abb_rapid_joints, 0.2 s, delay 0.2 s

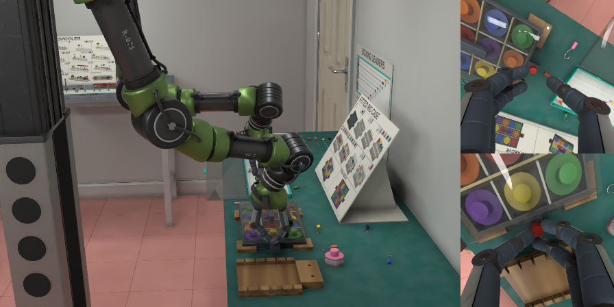R joints -26 13 61 25 -99 38, 436 -1 43, 11 4 -99, 96 -27 9, 1, tips 0 -11 144, 12 13 147, -12 -1 143. L joints -6 -3 93 -37 -107 -69, 417 251 123, 0 0 -100, -36 93 0, 23, tips 0 21 145, 12 -20 147, -12 -20 146. Torso joints 814. Base. Camera 302 -1356 721, 2 95 -32, 100 -3 -3
T_ROB_R: MoveAbsJ [-25.8,13.2,61.3,24.8,-99.2,38.4], vmax, fine, tool0;
T_ROB_R: g_MoveTo 0.6;
T_ROB_R: Set_thumb [0.0,-11.5,144.1];
T_ROB_R: Set_index [11.5,13.0,146.5];
T_ROB_R: Set_middle [-11.5,-0.6,143.0];
T_ROB_L: MoveAbsJ [-5.7,-2.8,93.5,-37.0,-107.3,-69.4], vmax, fine, tool0;
T_ROB_L: g_MoveTo 23.4;
T_ROB_L: Set_thumb [0.0,20.5,145.0];
T_ROB_L: Set_index [11.5,-19.9,146.5];
T_ROB_L: Set_middle [-11.5,-20.1,146.2];
Set_torso [814.3];
Set_base [0.0,0.0,0.0];

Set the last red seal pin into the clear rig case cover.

T_ROB_R: MoveAbsJ [-25.7,14.1,58.4,24.6,-97.4,37.5], vmax, fine, tool0;
T_ROB_R: g_MoveTo 0.0;
T_ROB_R: Set_thumb [0.0,4.1,137.2];
T_ROB_R: Set_index [11.5,-8.0,136.5];
T_ROB_R: Set_middle [-11.5,-6.6,139.4];
T_ROB_L: MoveAbsJ [-5.6,-2.6,93.3,-37.0,-107.3,-69.4], vmax, fine, tool0;
T_ROB_L: Set_thumb [0.0,19.8,145.4];
T_ROB_L: Set_index [11.5,-19.5,146.6];
T_ROB_L: Set_middle [-11.5,-19.7,146.3];
